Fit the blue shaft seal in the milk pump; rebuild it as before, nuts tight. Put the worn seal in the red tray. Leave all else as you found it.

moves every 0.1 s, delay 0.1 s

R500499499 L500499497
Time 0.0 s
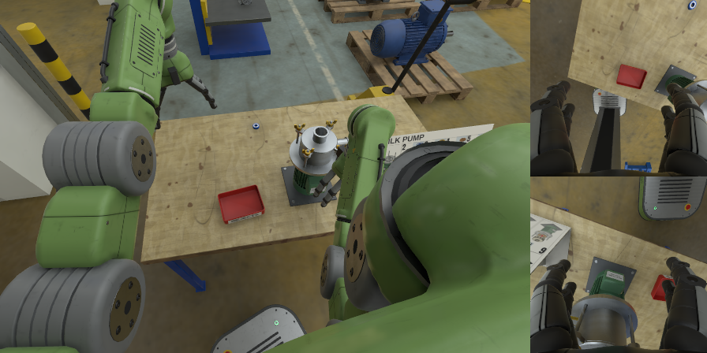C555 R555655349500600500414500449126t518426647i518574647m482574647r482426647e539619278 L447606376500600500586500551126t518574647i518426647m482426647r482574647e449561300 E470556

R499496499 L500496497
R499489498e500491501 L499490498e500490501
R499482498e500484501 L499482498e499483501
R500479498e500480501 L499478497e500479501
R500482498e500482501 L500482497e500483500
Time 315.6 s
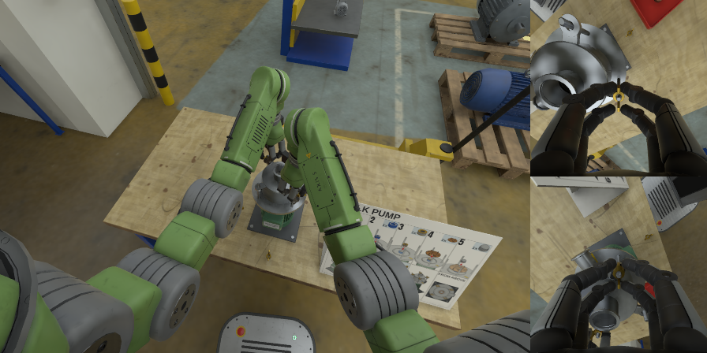C556 R520652343500600500432500427006t518490647i518512646m482510647r482488646e542604270 L502652377500600500435500576002t518509647i518490647m482488646r482511647e474608306 E506556

R500500499500531500500t500500499i500495500m500499499r500504500 L500499498500545500500t500501499i500500499m500505500r500499499
R500500499500539500500t500500499i500498500r500504500 L500500498500557500500m500505500r500499499
R500500499500541500500t500504498i500498499m500495498r500501499 L500500499500558500500t500495498i500507497m500503498r500493497
R500499499500542499500t500509497i500493497m500488496r500506497 L499499499500550500500t500491497i500513495m500508496r500486495
R500499499500541499500t500513495i500487494m500483493r500511494 L499499499501540500500t500488495i500519492m500512493r500481492
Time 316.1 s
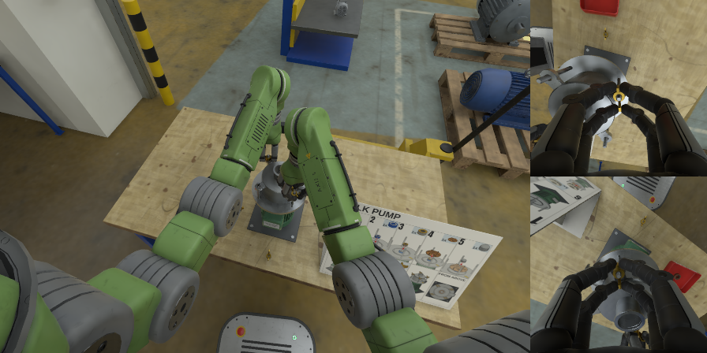C556 R521652343500600500403500478001t518491647i518508647m482510647r482492646e542606271 L502652377500600499514501599001t518507646i518490647m482493646r482510647e474605306 E506556

R500499499500539500500t500512495i500484492m500482492r500514493 L500499499501529500500m500513493
R500499499501535500500 L500499498500521500500
R500499499500528500500 L499499498500515500500t500491496
R500499499500521500500r500513494 L499499499500511500500
R500499499500515500500 L499499499500506500500
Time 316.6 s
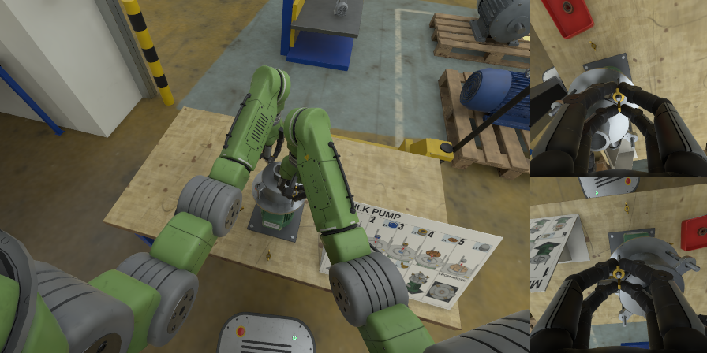C556 R520652343500600499407500538000t518492647i518507646m482508647r482493645e542610271 L502652376500600500554500584000t518506646i518491647m482494646r482509647e474604306 E506556

R500499499500511500500
R500499499500506500500
hold
hold
L500499499500505500500
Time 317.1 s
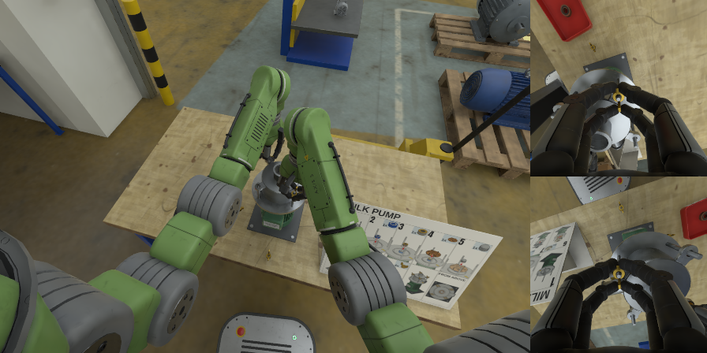C556 R520652343500600500413500549000t518492647i518507646m482508647r482494645e541611272 L502652377500600500557500582000t518505646i518491647m482494646r482509647e474603306 E506556

L500499499500510500500
L499499498500511499500
L499499498500510499500
L499499499500506500500i500519491m500511495
hold
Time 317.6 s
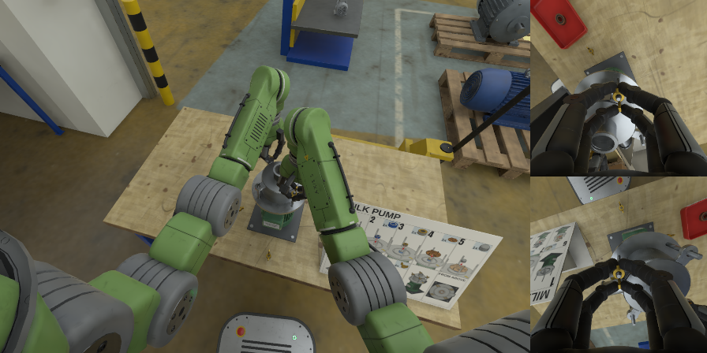C556 R520652343500600500413500549000t518492647i518507646m482508647r482494645e541611272 L502652377500600500568500573000t518505646i518490647m482495645r482510647e474603305 E506556

Ri500486494r500511495
hold
Rt500509496i500490495m500486494r500509496 Lt500493497i500515494m500508496r500486494
Rt500503499i500496498m500495498r500503499 Lt500498499i500505498m500503499r500495498
Rt500499500i500501500m500501500r500499500 L500499499500500500500t500501500i500499500m500499500r500501500
Rt500499500i500501500m500501500r500499500 Lt500501500i500499500m500499500r500501500
R499499499500501500500t500498500i500502500m500501500r500498500 L500499499500501500500t500502500i500499500m500498500r500502500
Rt500498500i500502500m500502500r500498500 Lt500502500i500498500m500498500r500502500
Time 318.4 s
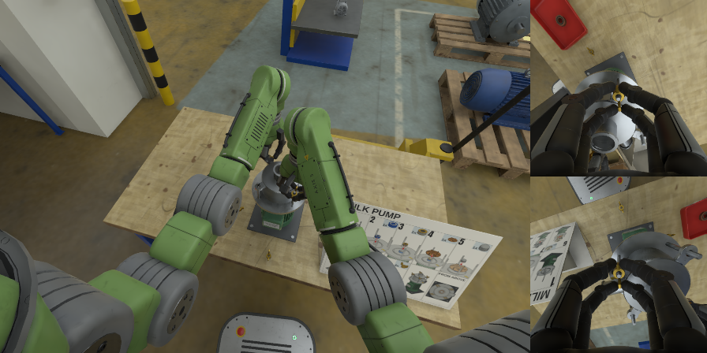C556 R521652343500600500413500549003t518490647i518509647m482511648r482492646e542611272 L502652377500600500568500573003t518507646i518488648m482493646r482512648e474603306 E506556

R500497499t500494499i500505499m500506499r500494499 L499497498t500506500i500495499m500494500r500505499
R500485498t500493499i500507500m500507499r500492500 L499485498t500508500i500493498m500492500r500506499
R499473497501499500500t500495499m500505499 L498472498500499500500t500507500i500496499m500493500r500504499
R494471490500495500500t500498500r500496501 L491470495500493500500
R488479482500491500500 L481478490500486500500t500502500m500497500
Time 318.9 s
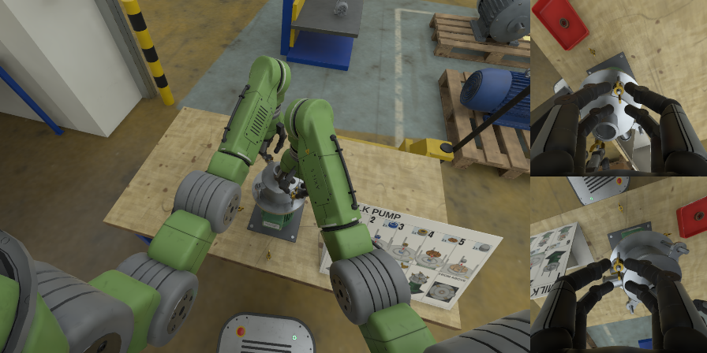C556 R520645342500600500413500549017t518483646i518516646m482517647r482484646e541607272 L501644376500600500568500574017t518515646i518482646m482485646r482517647e474600306 E506556

R480493471500484500500i500501500 L468493486500477500500i500501500
R473507463500479500500 L458507482500469500500
R472525463499479500500 L457525481499468500500
R476539467499481500500 L462540484499471500500
R483552475499485500500 L471553489499478501500
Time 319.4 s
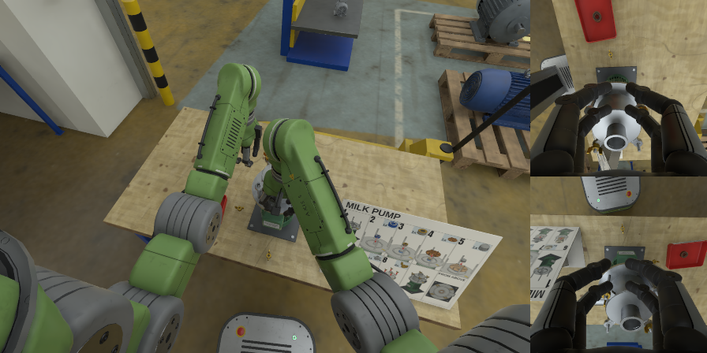C555 R509648327500600500402500520018t518483647i518517646m482517646r482483646e541608262 L483647369501600500528499596018t518517646i518483646m482483646r482517646e466605299 E506556

R489559482500489500500 L480560492499485501500
R493562489500494500500 L488563495500490501500
R495563492500496501500 L493563496501493500500
R496563494500497501500 L495562496501496500500
R497563494501498501500 L495562496501497500500
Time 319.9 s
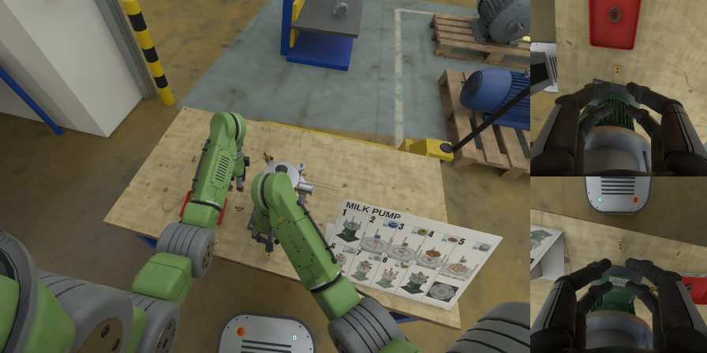C556 R504680320501600499400501504018t518483647i518517646m482517646r482483646e543625255 L475679366500600499505501600017t518517646i518483646m482483646r482517646e460623291 E506556

R498558495501498501500 L496558497501497500500
R499551496 L497551498
R499542498 L499541499501499500500
R500532499 L500532498
R500517500 L500517499
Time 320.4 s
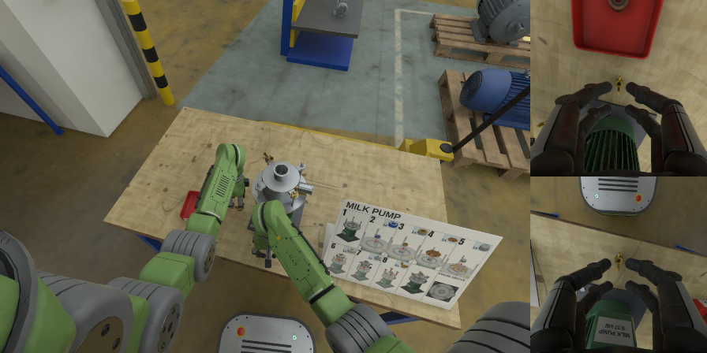C556 R503707318500600499400500501018t518483647i518517646m482517646r482483646e543634253 L473706365500600499501501600017t518517646i518483646m482483646r482517646e460630291 E506556

R501505499
hold
hold
hold
R500500500
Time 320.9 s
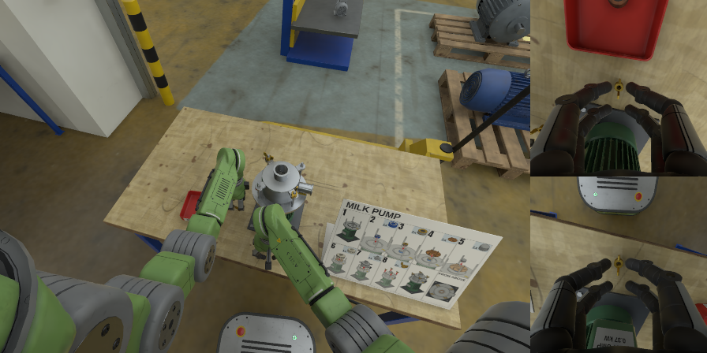C555 R503709318500600500400500502018t518483647i518517646m482517646r482483646e544635253 L473709365500600500501500600017t518517646i518483646m482483646r482517646e460631291 E506556

L501500500
hold
hold
hold
R500506499500504500500 L500506499501503500500
R500513499500507500500 L500513499501506500500
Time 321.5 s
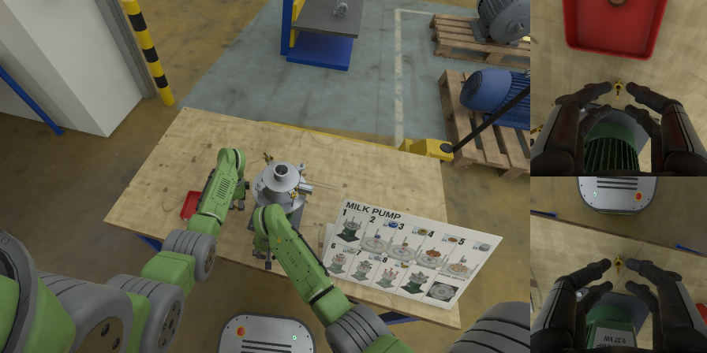C556 R503710318500600500400500502018t518483647i518517646m482517646r482483646e544635253 L473710365500600500501500600017t518517646i518483646m482483646r482517646e460631291 E506556

R501518499500506500500 L500517498500505500500
R501518499501504500500 L501517499500503500500
R500515499 L501515498e501496506
R500511499500500500500 L500511499
R500506499
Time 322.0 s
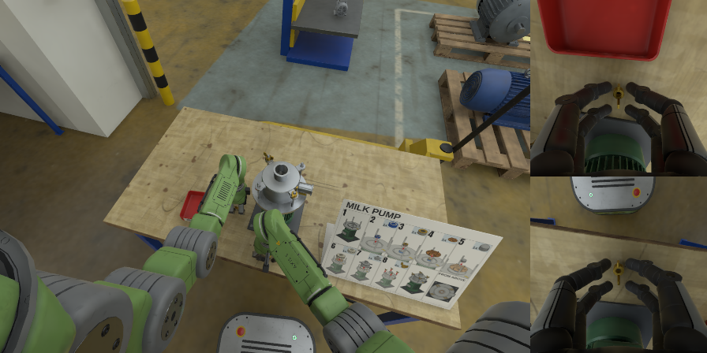C556 R503717318500600500401500510018t518483647i518517646m482517646r482483646e543637254 L474717365500600500508500600017t518517646i518483646m482483646r482517646e460631293 E506556

hold
L500499499
hold
Rt500503500i500498500m500498500r500502500 Lt500498500i500502500m500502500r500497500
Rt500505500i500495500m500495500r500504500 Lt500496500i500505500m500504500r500495500
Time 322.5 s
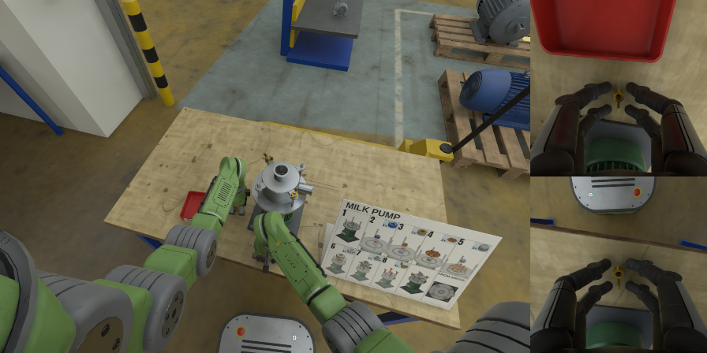C556 R503720318500600500400500510018t518483647i518517646m482517646r482483646e543637255 L473720365500600500508500600017t518517646i518483646m482483646r482517646e460631294 E506556

Rt500505500r500504500 Lt500496500
Rt500505500i500495500m500495500r500504500 Lt500496500i500505500m500504500r500495500
Rt500505500i500495500m500495500r500504500 Lt500496500i500505500m500504500r500495500
Rt500505500i500495500m500495500r500504500 Lt500496500i500505500m500504500r500495500
Rt500505500i500495500m500495500r500504500 Lt500496500i500505500m500504500r500495500
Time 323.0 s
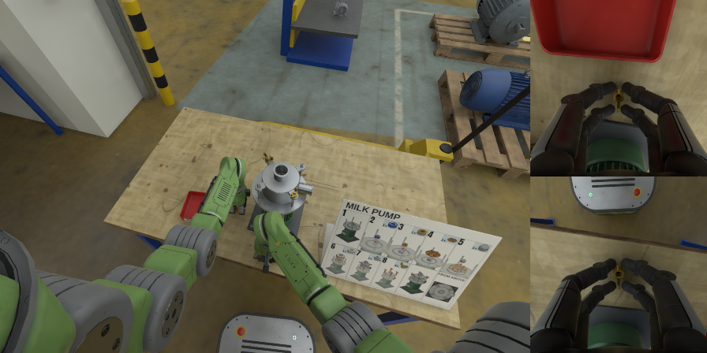C556 R503720318500600500400500510004t518491647i518510647m482510647r482489646e543637255 L473720365500600500508500600004t518510646i518490647m482488646r482510647e460631293 E506556

Rt500501500i500499500m500495500r500505500 Lt500496500i500505500m500504500r500495500
Rt500502499i500498499m500499500r500501500 Lt500501500i500500499m500504500r500499500
Rt500505498i500493497m500495498r500505498 Lt500497498i500505497m500504498r500495497
Rt500508497i500489496m500491496r500508496 Lt500494497i500510495m500508496r500491495
Rt500507497i500490496
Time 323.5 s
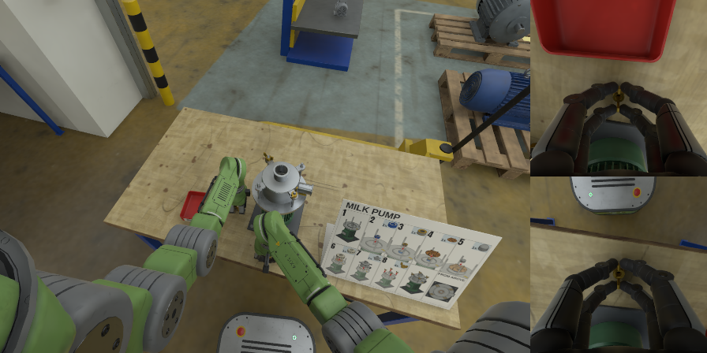C556 R503720318500600500400500510000t518493647i518509647m482508647r482491647e543637255 L473720365500600500508500600001t518509646i518492646m482491646r482508647e460631293 E506556

R500497499m500492496 Li500508497m500507497r500492497
R500483499
R500467500
R501452500500498500500
R501442501500497500500
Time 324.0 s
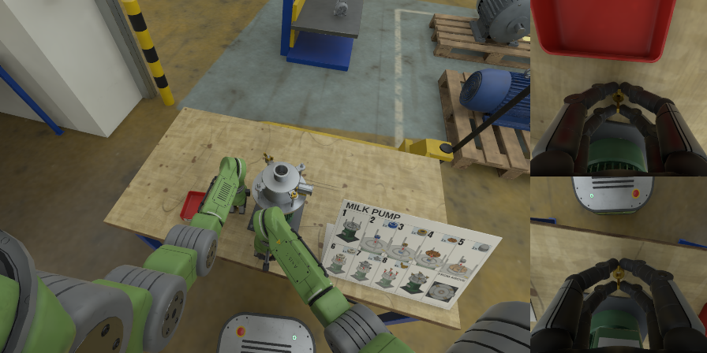C556 R503711318500600500400500509000t518493647i518509647m482507646r482491646e543636253 L473720365500600500508500600000t518508646i518492646m482491646r482507646e460631293 E506556

R501436502500495500500
R502435503500492499500
R503435505499489499500
R503434506499487499500 L500497499
R504434508499483499500 L500483499500499500500
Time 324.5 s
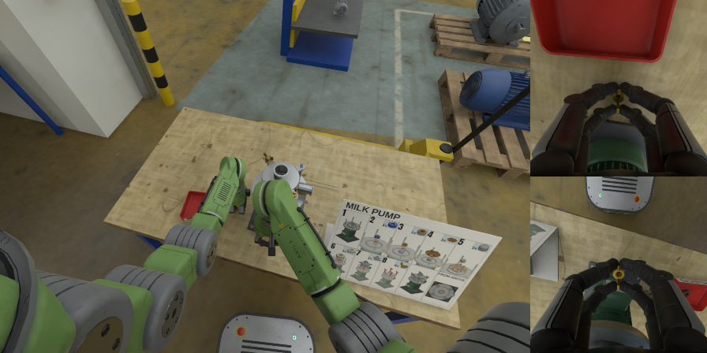C556 R504678320499600501400499495000t518493647i518509647m482507646r482491646e544629253 L473720365500600500508500600000t518508646i518492646m482491646r482507646e460631294 E506556

R505436510499478499500 L501465499500497500500
R507442514499470500500 L502447499501492500500
R509449517500463500500 L503438497500487500500
R510460518500460499500e495471518 L503432497500485500500e500494498
R511471518500460499500 L504431497499484500500
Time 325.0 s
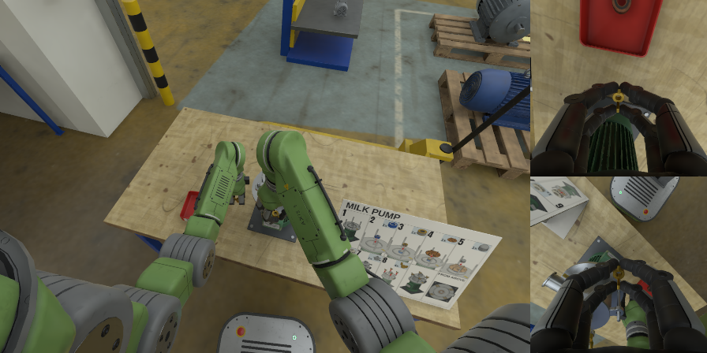C556 R507648327499600500415500447000t518493647i518509647m482507646r482491646e541611261 L474697364500600501495499600000t518508646i518492646m482491646r482507646e460630288 E506556

R510479520500459500500 L504430498499483500500
R510482520500458500500e497490518 L505430497499481500500
R510485519500459500500e497495519 L506434496499474500500e503484506
R510488518501459500500 L508440495498466500500
R510492517501459500500 L509452494498460499500
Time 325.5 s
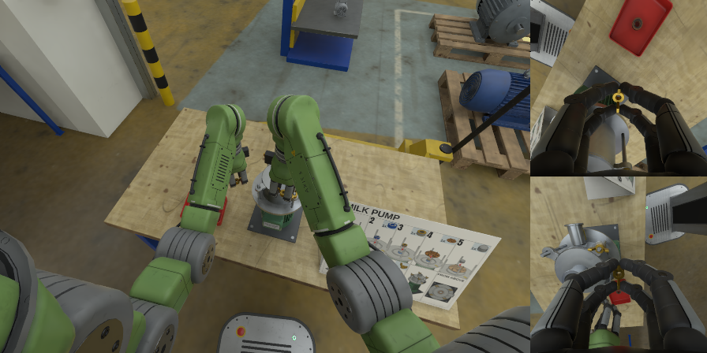C556 R512639338500600499473499404000t518493647i518509647m482507646r482491646e539603270 L476663363500600502457498590000t518508646i518492646m482491646r482507646e461624289 E506556

R510492518501459500500 L509463494499458500500
R511493519501459500500e500495517 L509474493499457500500
R510494519501459500500 L509479493499456500500
R510496518501459500500 L509483493499456500500
R510497518501459500500 L509487493499457500500
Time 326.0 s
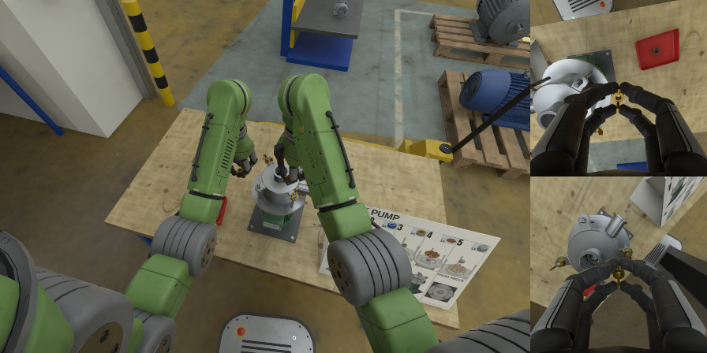C556 R517637348500600499546499411000t518493647i518509647m482507646r482491646e539598278 L481647360500600501406500535000t518508646i518492646m482491646r482507646e463614290 E506556

R510496518501459500500 L509489493500457500500
R510497518501459500500 L509491493500457500500
R510498518501459500500e502494516 L508493493500457500500
R510499518501459500500 L508494493500457500500
R510501519501459500500 L509495493500457499500
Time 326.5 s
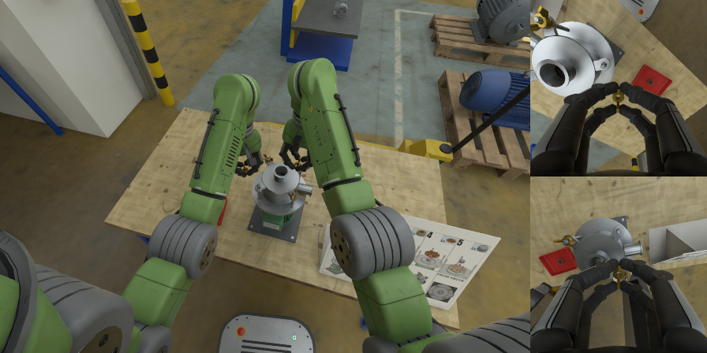C556 R522636358500600499594500466000t518493647i518509647m482507646r482491646e540592285 L485643357499600500409499459000t518508646i518492646m482491646r482507646e464608288 E506556

R510505518500460501500e503498517 L509496493500457499500
R510511518500460501500 L508496493499457500500
R510517517501462500500 L508497492499457500500
R507523512501472500500 L509497493500457500500
R503525505501485500500 L509499493500457500500
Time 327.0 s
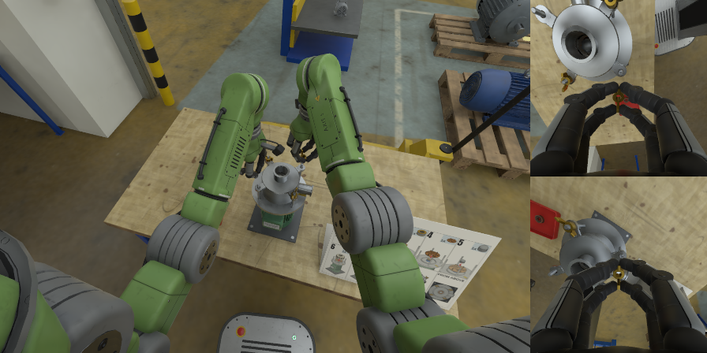C556 R527641368500600499594500535000t518493647i518509647m482507646r482491646e541590293 L490641353500600499464499407000t518508646i518492646m482491646r482507646e465606286 E506556

R501516500 L508501492500457500500
R500506498501499500500 L508504492500459500500
L506512493500465500500e501508497
Re500500501 L504518495500474500500e500513497
L502513497500486500500
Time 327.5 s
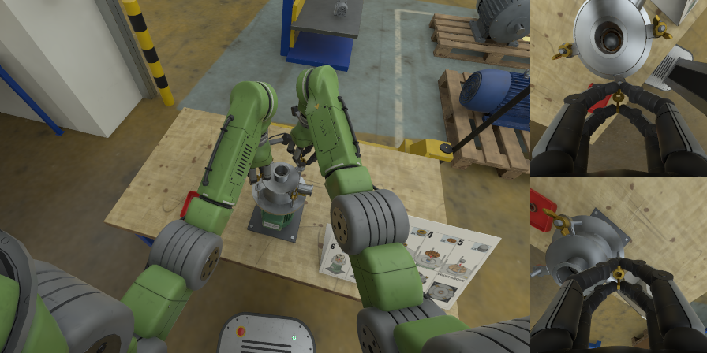C556 R528647369500600500590500543000t518493647i518509647m482507646r482491646e541593294 L494644351500600499533499406000t518508646i518492646m482491646r482507646e466607284 E506556

L501505499
hold
L500499499501500499500
hold
hold
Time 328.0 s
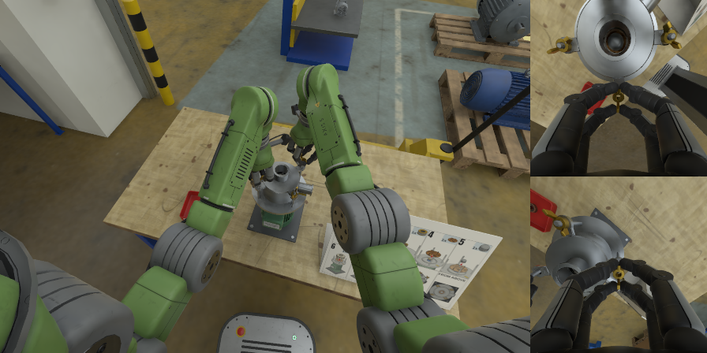C556 R528646369500600500590500543000t518493647i518509647m482507646r482491646e541592294 L494646351501600500540500409000t518508646i518492646m482491646r482507646e466609283 E506556

hold
hold
R500501499 L500501499
R500503499 L500503498
R500504499 L501504498
R500504499 L501505498
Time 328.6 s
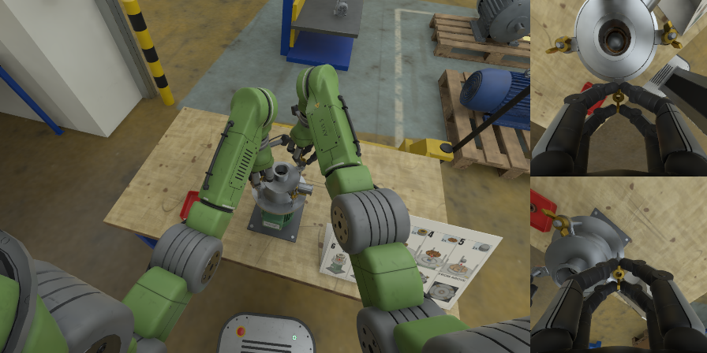C556 R528647369500600499591500543000t518493647i518509647m482507646r482491646e541593294 L494647351501600500540500409000t518508646i518492646m482491646r482507646e466610283 E506556

R500505499 L501505499
R500506499 L500505499
R500505499 L500505499
R500505499 L500506499
R500505499 L500505499
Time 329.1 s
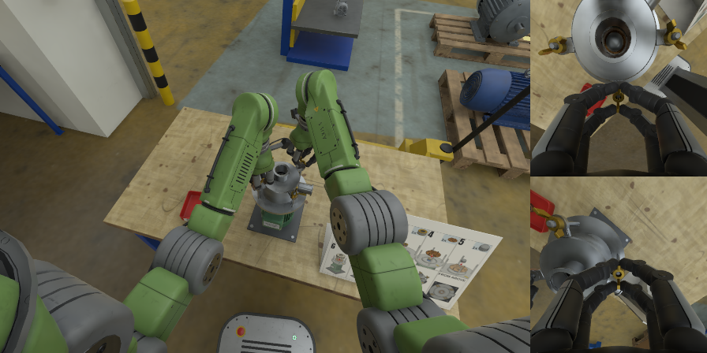C556 R528650370500600499591500542000t518493647i518509647m482507646r482491646e541594294 L494650350501600500540500409000t518508646i518492646m482491646r482507646e466613283 E506556

hold
hold
hold
hold
R501500499500523500500 L500500499500524500500
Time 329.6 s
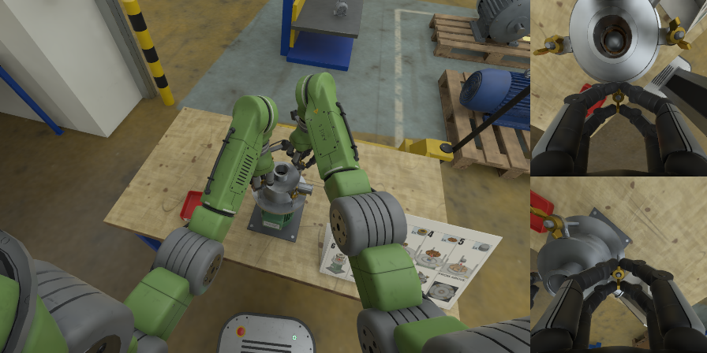C556 R528651370500600500591500543000t518493647i518508647m482507646r482491646e541595294 L495651351501600500540500409000t518508646i518492646m482491646r482507646e466614283 E506556

R501500499500547500500t500509496i500486494m500489495r500512495 L500500499500548501500t500492496i500511495m500512494r500488494
R501501499500558500500t500511495i500484493m500487494r500514494 L500500499500558501500t500491496i500513494m500514493r500486493
R501501499500559500500 L500500499500558500500i500514494r500485493e499488499
R501500499500559500500m500486494 L500500499500559500500
R501500499500559500500 L500500500500559500500
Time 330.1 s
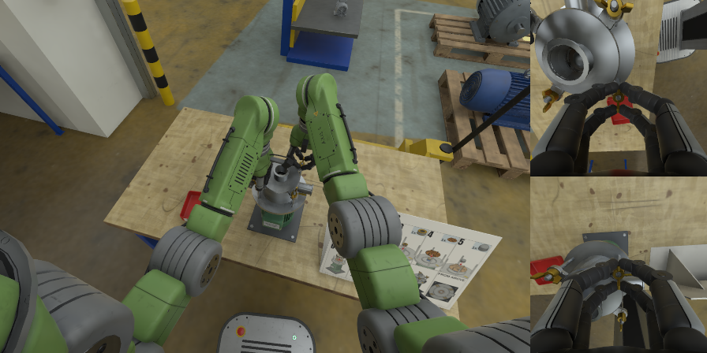C556 R528652370500600500591500460000t518493647i518507646m482507646r482492646e541600294 L494652351500600500457500410000t519508646i518493646m482492645r482507646e466610282 E506556

R501500499500559500500 L500500500500559500500e499488499
R500500499500559500500 L500500500500559500500
R500501499500559500500 L501500500500559500500
R500501499500559500500e500507502 L501500500501559500500e500500500
R500500499499559500500e500502500 L501500500500559500500e500504501
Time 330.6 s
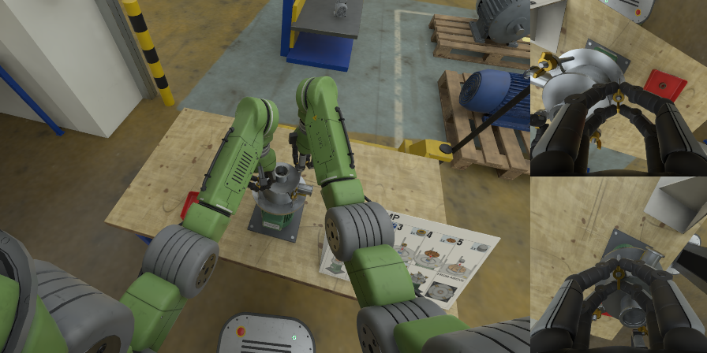C555 R528653370500600501509501400000t518493647i518508647m482507647r482492646e541606295 L494652351500600500400500494000t519508646i518493646m482492645r482507646e465605281 E506556

R500500499499560500500 L501500500500559500500
R500501499500559500500e500502503 L501500500500559500500e500500501
R500500499500559500500e500500500 L501500499500559500500e500503501
R500500499500559500500 L501500499500559500500
R500501499500559500500e500503502 L502500499500559500500e500500501
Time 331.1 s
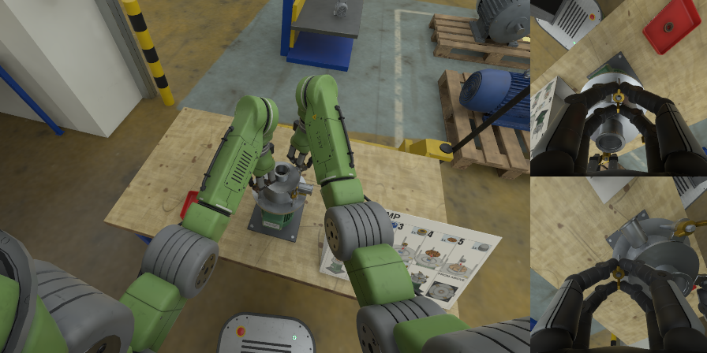C555 R528651370500600500417500445000t519493647i518508647m482507647r482492646e541606295 L494651351500600500447500585000t519508646i518493646m482492645r482507646e465605281 E506556

R500501499500559500500e500500501 L501500499500559499500e500503501
R500500499500559500500 L501500499500559499500
R500500499500559500500e500502502 L502500499500559500500e500500501
R500501499501559500500e500499501 L502500499500559500500e501503502
R500501499501559500500 L501500499500559500500
